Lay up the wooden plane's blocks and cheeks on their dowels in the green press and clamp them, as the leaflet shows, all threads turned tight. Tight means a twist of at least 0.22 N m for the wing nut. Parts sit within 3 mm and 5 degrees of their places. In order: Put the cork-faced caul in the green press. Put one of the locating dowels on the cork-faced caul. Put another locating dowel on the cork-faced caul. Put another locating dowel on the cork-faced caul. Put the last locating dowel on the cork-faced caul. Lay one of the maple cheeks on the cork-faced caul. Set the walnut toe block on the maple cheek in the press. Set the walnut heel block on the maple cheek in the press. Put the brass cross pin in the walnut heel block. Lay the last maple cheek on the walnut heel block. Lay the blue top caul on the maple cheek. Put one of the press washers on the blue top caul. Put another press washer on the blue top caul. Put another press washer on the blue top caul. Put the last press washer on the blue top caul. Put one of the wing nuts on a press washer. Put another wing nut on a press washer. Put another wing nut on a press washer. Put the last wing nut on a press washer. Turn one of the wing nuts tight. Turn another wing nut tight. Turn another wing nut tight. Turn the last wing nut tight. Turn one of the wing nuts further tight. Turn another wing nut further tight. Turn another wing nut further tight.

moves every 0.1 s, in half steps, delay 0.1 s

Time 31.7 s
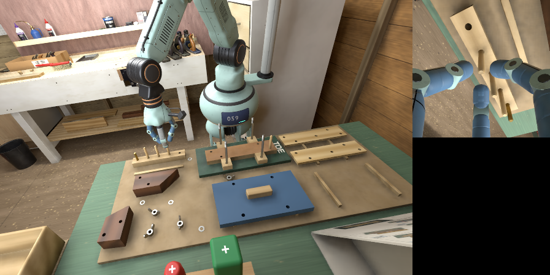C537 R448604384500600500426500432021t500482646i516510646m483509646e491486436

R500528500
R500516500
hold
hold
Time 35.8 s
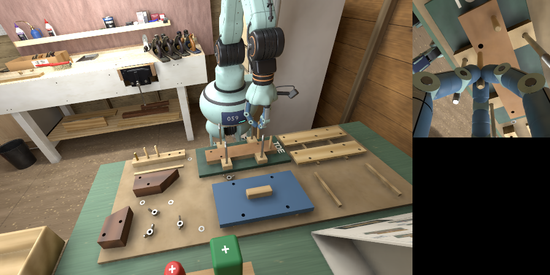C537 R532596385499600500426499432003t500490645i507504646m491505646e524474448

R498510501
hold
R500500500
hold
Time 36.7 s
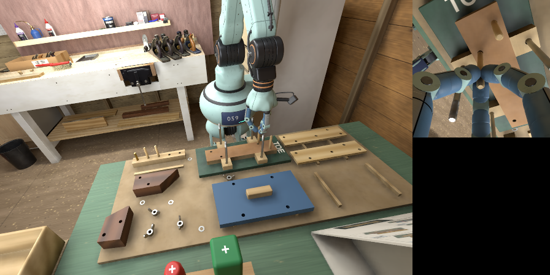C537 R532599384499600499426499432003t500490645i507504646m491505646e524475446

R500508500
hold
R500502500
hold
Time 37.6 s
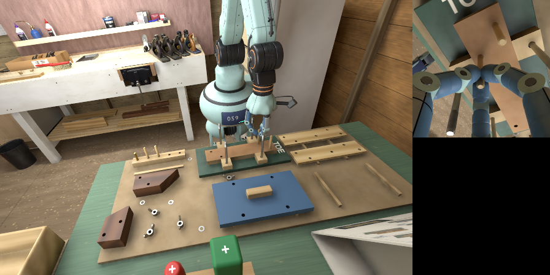C537 R532603384499600499426498432003t500490646i507504646m491505646e525476444

R500508500
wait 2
Rt500506498i494496497m507495496
Rt500502499i498499499m503498499
Rt500499500i501501500m499501500
Rt500497500i503502500m497502500
Rt500495500i504502500m496503500
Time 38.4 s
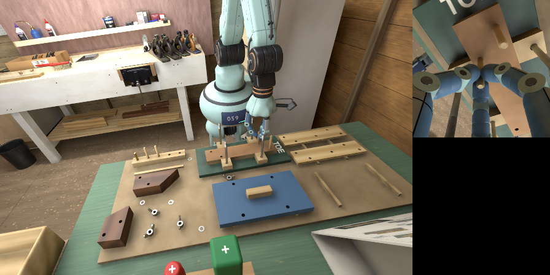C537 R532604384499600499426498432005t500489646i509504646m490506646e525477443

Rt500492500i508505500m493504500
Rt500494500m496503500
hold
hold
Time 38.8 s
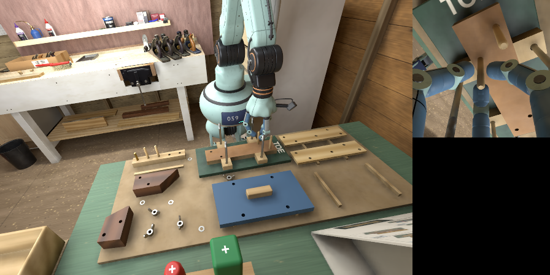C537 R532604384499600499426498432020t500482646i515509646m484509646e525477443

Rt500500501
hold
hold
Rm499500501
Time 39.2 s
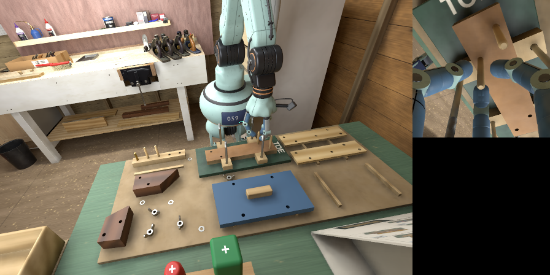C537 R532604384499600499426498432021t500481647i517510646m484509646e525477443

R500496500
R500478500
R500456500
R498430501
R493416501
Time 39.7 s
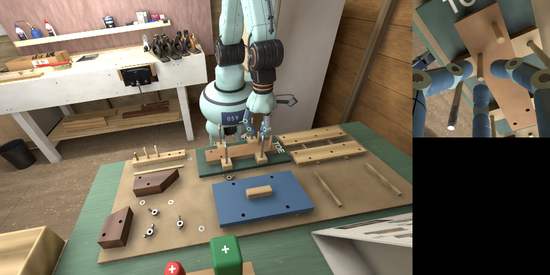C537 R532597385499600498426498432022t500481647i517510646m483510647e524474449

R464430500500504500500
R430454498503508500500
R409480497503510500500
R400500499500510500500
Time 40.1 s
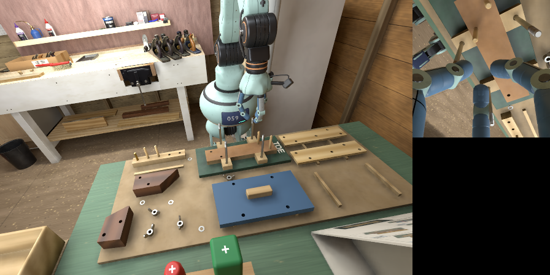C537 R522584384499600499424499435022t500481647i517510646m483509647e520471456

R396506500500512500500
R396508500501512502500
R395508498501510502500
R396508497501510502500
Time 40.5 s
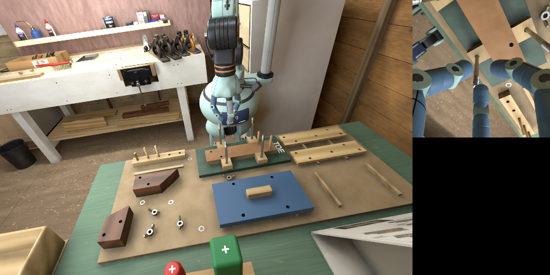C537 R499585384500600499419500442022t500481647i517510646m483509647e515472453

R395510498500512503500
R396510500500512503500
R396508500501512502500
R395508498501512502500
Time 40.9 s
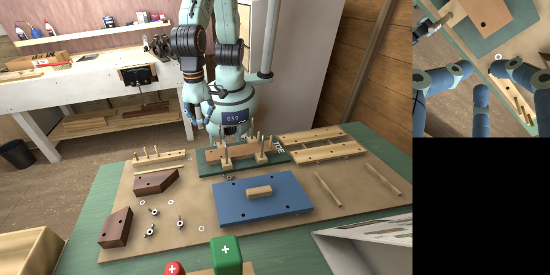C537 R477586384500600500414500449022t500481647i517510646m483509647e507475448

R396508497498510501500
R398508499498510501500
R399510500501510502500
R402516501501510502500
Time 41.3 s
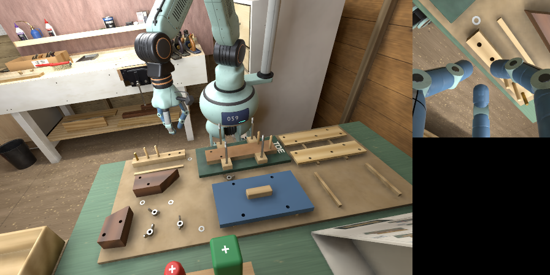C537 R454588384500600499410500456022t500481647i517510646m483509647e496480442

R420536499500510503500
R443554499
R473554498500502500500
R492544499500502500500
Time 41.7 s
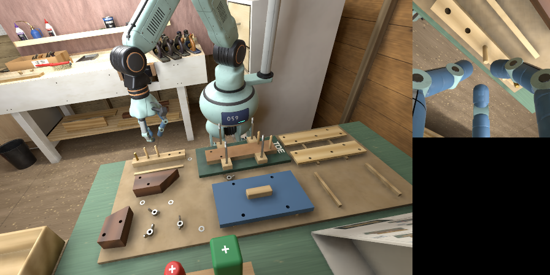C537 R438596383500600500408500461022t500481647i517510646m483509647e487487436

R500526500
R501510502
hold
hold
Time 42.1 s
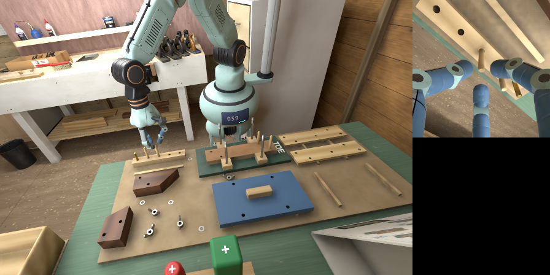C537 R438601383500600500408500462022t500481647i517510646m483509647e486488435

R499512498
R499524498
R500528500
R500526500
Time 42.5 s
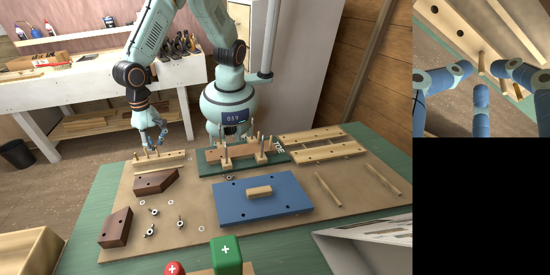C537 R438605383500600500408500462022t500481647i517510646m483509647e485490434

R500516500
hold
hold
Rt500506500i496498501m505497500
hold
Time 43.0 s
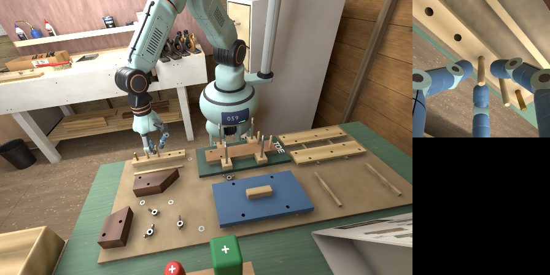C537 R438607383500600500408500462022t500482647i517510646m483509647e484490433

Rt500506499i496498500m505497499
Rt500506499i494497499m506497499
Rt500505500i495497500m505497500
Rt500504500i495497500m504498500
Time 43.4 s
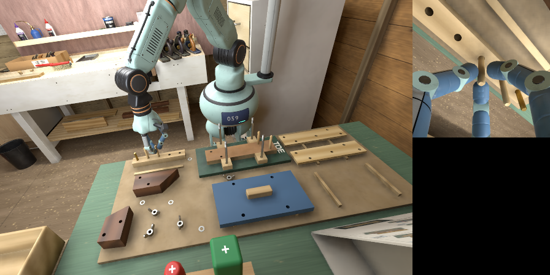C537 R438607383500600500408500462007t500490646i511507647m490506647e484490433

Rt500501500i499499500m501500500
Rt500503498i495497497m505497497
Rt500506496i491495494m509495494
Rt500508496i489494493m511494493
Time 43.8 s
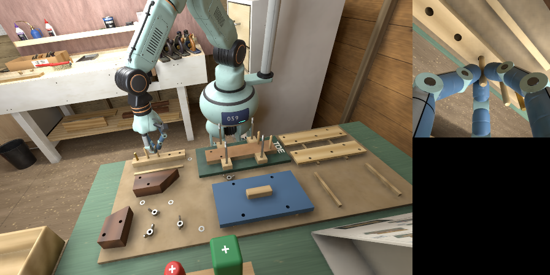C537 R438607383500600500408500462005t500491647i510506647m491505647e484490433

hold
Rt500507496
hold
hold
